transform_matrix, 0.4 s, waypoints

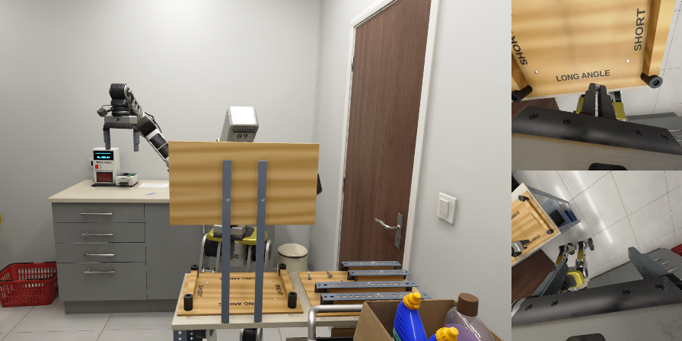R 344 -359 479, 0 0 -100, 0 -100 0, 110. L 360 80 97, -1 0 -100, -6 -100 0, 6. Base. Camera 1503 411 631, -96 -20 -17, -21 98 3
right matrix: 1.000 0.000 0.000 0.344 0.000 -1.000 -0.001 -0.359 0.000 0.001 -1.000 0.479; gripper: 0.110
left matrix: 0.998 -0.060 -0.007 0.360 -0.060 -0.998 0.001 0.080 -0.008 -0.001 -1.000 0.097; gripper: 0.006
base: 0.000 0.000 0.000

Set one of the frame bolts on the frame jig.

right matrix: 1.000 0.001 0.000 0.344 0.001 -1.000 0.000 -0.360 0.000 0.000 -1.000 0.479
left matrix: 0.999 0.034 -0.004 0.372 0.034 -0.999 -0.002 -0.030 -0.004 0.002 -1.000 0.093; gripper: 0.000
